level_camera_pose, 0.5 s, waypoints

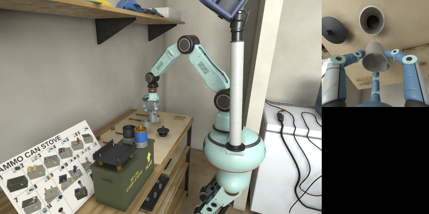R -60 521 1357, -1 100 1, -39 -1 92, 52, tips 0 -35 146, 28 16 146, -30 19 146. Base. Camera 659, 0 34 94, 100 0 0
R485630589499600501461499592052t500500500i500500500m500500500 B500500500

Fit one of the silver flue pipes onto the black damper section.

R487605565499600501461499592037t500516495i482490493m518485492
